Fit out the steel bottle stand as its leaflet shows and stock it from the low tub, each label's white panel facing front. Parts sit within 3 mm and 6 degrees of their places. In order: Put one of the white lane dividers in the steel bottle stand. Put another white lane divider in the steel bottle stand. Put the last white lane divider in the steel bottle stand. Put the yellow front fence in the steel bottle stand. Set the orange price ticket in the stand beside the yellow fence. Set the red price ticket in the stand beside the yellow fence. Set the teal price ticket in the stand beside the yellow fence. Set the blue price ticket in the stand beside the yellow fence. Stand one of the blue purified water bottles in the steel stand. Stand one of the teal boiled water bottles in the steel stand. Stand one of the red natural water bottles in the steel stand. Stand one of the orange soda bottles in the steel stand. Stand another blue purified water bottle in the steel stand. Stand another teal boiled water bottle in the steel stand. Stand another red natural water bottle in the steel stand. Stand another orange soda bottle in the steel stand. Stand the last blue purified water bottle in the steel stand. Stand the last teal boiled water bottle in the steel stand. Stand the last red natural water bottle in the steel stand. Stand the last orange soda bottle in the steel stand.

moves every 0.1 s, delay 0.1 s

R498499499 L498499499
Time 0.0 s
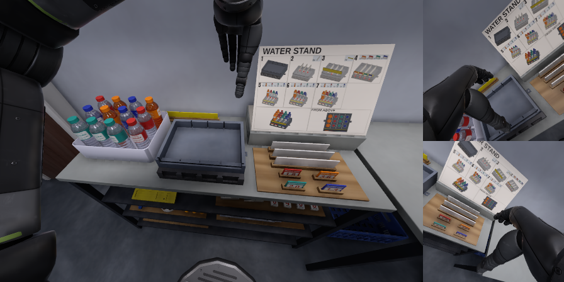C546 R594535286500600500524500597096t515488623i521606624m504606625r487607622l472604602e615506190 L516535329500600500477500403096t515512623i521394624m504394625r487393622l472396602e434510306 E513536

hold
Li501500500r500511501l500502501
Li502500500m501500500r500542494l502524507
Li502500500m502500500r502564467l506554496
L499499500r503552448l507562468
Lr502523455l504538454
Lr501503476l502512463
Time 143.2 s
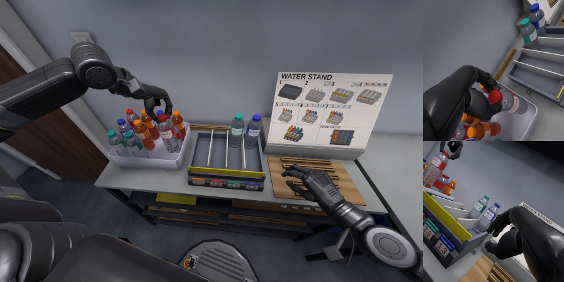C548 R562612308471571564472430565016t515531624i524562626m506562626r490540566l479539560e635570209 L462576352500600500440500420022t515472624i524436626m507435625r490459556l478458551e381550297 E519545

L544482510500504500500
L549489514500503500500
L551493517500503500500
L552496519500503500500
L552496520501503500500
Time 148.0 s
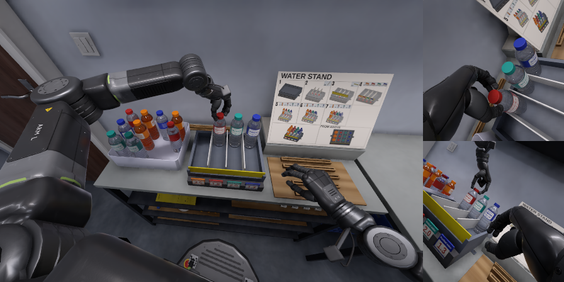C548 R562612308471571564472430565016t515531624i524562626m506562626r490540566l479539560e635570208 L509593369500600500432500427034t515478624i523429625m506428625r490460563l479462557e417550327 E519545

Lr500500502
Ll500499501
L498493500500499500500l500499501
L497482500500498500500
L488478504500494500500t500501500i500499500
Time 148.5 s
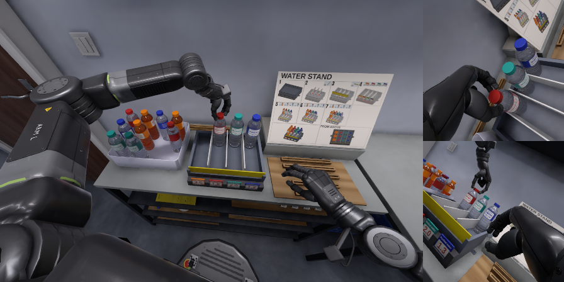C548 R562612308471571564472430565016t515531624i524562626m506562626r490540566l479539560e635570208 L508591369500600500433500426033t515477624i524430625m506429625r490459566l479461559e417549327 E519545

L472486510500490500500
L457498516500488500500m500499500
L449507519500486500500e471504485
L446511520500485500500t500501500i500499500e472504484
L447513520500485500500e473504483
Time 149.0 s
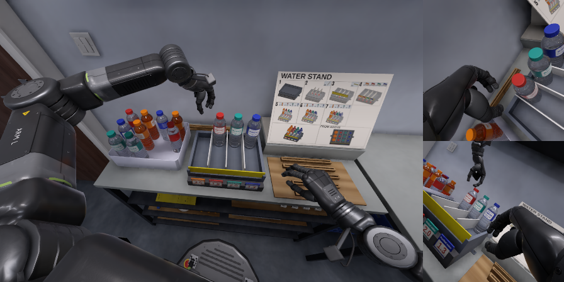C548 R562612308471571564472430565016t515531624i524562626m506562626r490540566l479539560e635570208 L489590377500600499450500413035t515478624i524429626m506428625r490459566l479461559e406549321 E519545

L449512519501486500500
L452512518501487500500
L456511516500488501500m500499500
L462509515500489501500
L469507512500492500500
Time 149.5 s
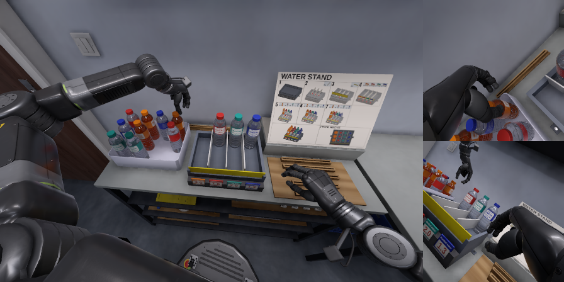C548 R562612308471571564472430565016t515531624i524562626m506562626r490540566l479539560e635570208 L464597387500600500472500404036t515479624i524428626m506427625r490459566l479461559e396553314 E519545

L474505510500494500500
L482503506500497500500
L491501503
hold
hold
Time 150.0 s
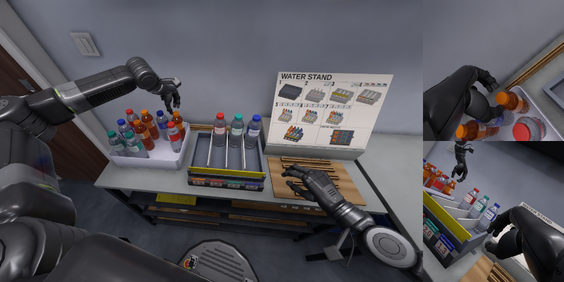C548 R562612308471571564472430565016t515531624i524562626m506562626r490540566l479539560e635570208 L458598389500600500476500403036t515479624i524428626m506427625r490459566l479461559e393554312 E519545

hold
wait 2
L501500500
L502500500
hold
hold
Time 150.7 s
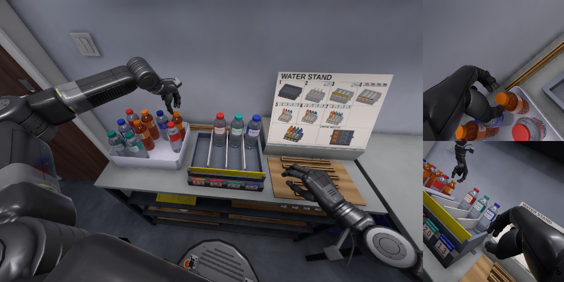C548 R562612308471571564472430565016t515531624i524562626m506562626r490540566l479539560e635570208 L458598389500600500476500403036t515479624i524428626m506427625r490459566l479461559e394554313 E519545

hold
L500507499
L500514499
L500517499
L501513499t500498500i500503500m500503500e500501500
L500508499t500492500i500509500m500509500
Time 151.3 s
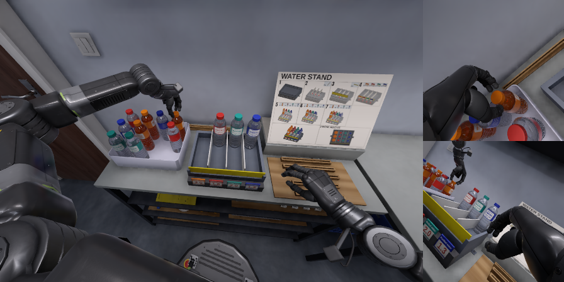C548 R562612308471571564472430565016t515531624i524562626m506562626r490540566l479539560e635570208 L458604389500600499476499403036t515478624i524428626m506428625r490459566l479461559e394555312 E519545

Lt500489500i500512500m500512500
Lt500489500i500506500m500508500
Lt501496499i499503499m500503499
Lt502484495i498508497m500507496r500500498l500500498
Lt503473490i497514495m499513493r500500497l501500497
Lt503470488i498515494m499515493
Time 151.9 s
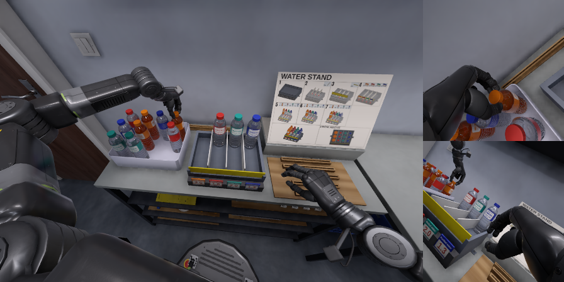C548 R562612308471571564472430565016t515531624i524562626m506562626r490540566l479539560e635570208 L458605389500600500476500403023t515472624i524435626m506435625r490459564l479461558e394555312 E519545

Lt503469488i498517494m499516493r500500497l501499497
L501495499501502500500r500500497
L501491500501505500500l500500498
L501482500501511500500r500500497l500500498
L500473500500517500500
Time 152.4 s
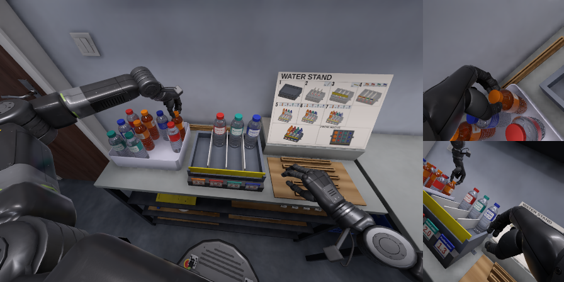C548 R562612308471571564472430565016t515531624i524562626m506562626r490540566l479539560e635570208 L459603389500600500469500405022t515472624i525436625m506435625r490460560l479460554e393555312 E519545

L500462499500524500500r500499497l500499498
L502456498500529500500
L507453495500535500500
L513455492500539500500i496516495r500499498l500499499
L521460488500542500500e518489514
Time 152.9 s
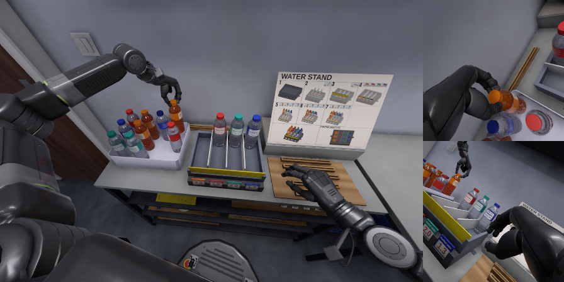C548 R563612308471571564472430565016t515531624i524562626m506562626r490540566l479539560e635570208 L460585388500600500430500429021t515472624i525437625m506435625r490459558l479459552e395551314 E519545

L527467484500542500500e524489519
L535476479500542500500r499499499e528491520
L541483475500541500500
R500498499501500500500 L543489474500539500500
R500500499 L541498475500537500500
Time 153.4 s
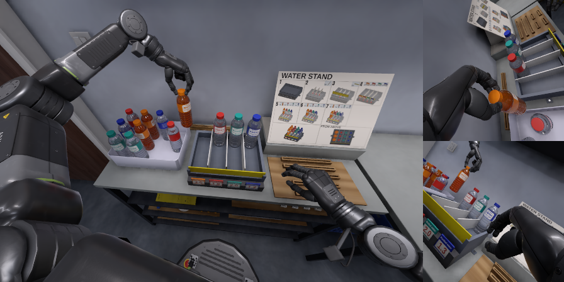C548 R562612308471571564472430565016t515531624i524562626m506562626r490540566l479539560e635570208 L476572379500600500400500493022t515472624i524436626m505435625r490457556l478458551e409547323 E519545

L534505479500533500500
L527510484500529500500
L518518489500525500500
L512523493500521500500e520509508
L505526497499516500500e514509505
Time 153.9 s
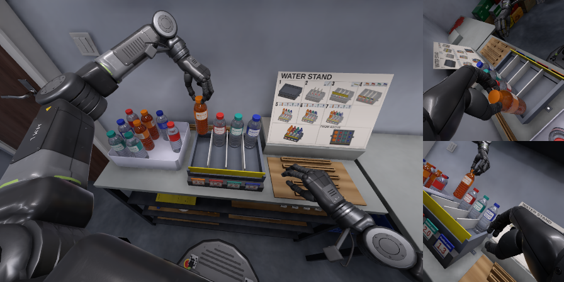C548 R562612308471571564472429565016t515531624i524562626m506562626r490540566l479539560e635570208 L490578370500600501410500544022t515472624i524436626m505435625r490457556l478458551e422551329 E519545

L502525499500512500500e510508504
L499523500500509500500
L499515501500507500500
L499510500500505500500
L500506499
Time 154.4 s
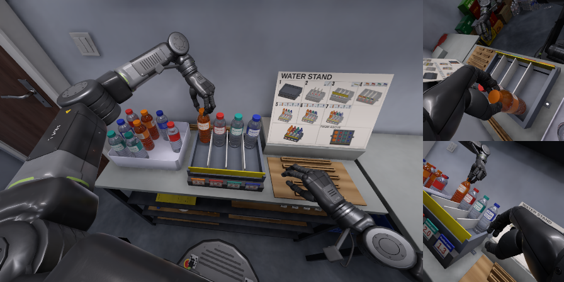C548 R562612308471571564472429565016t515531624i524562626m506562626r490540566l479539560e635570208 L491590371500600500420500560022t515472624i524436626m505435625r490457556l478458551e426555331 E519545

hold
hold
hold
hold
hold
L499497499500501500500
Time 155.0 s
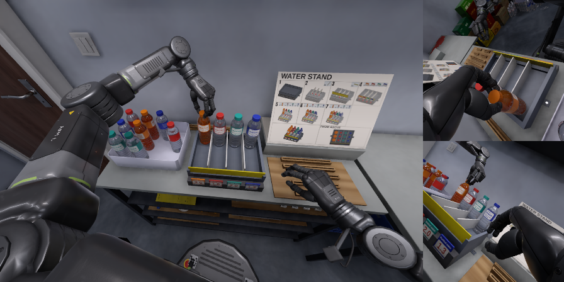C548 R562612308471571564472429565016t515531624i524562626m506562626r490540566l479539560e635570208 L491591370500600500421500561022t515472624i524436626m505435625r490457556l478458551e426555331 E519545

hold
L499498499
L499498499
hold
hold
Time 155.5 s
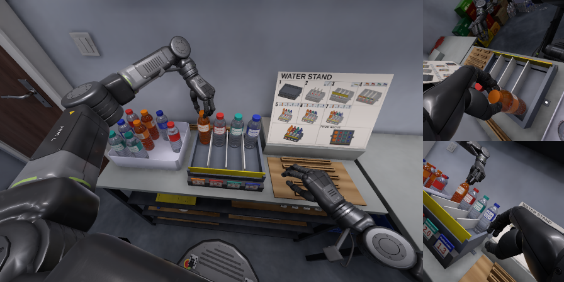C548 R562612308471571564472429565016t515531624i524562626m506562626r490540566l479539560e635570208 L491591371500600500421500562022t515472624i524436626m505435625r490457556l478458551e427555331 E519545

L499499499500501500500
L498500498500503500500
L498501497500505500500
L498501498500505500500
hold
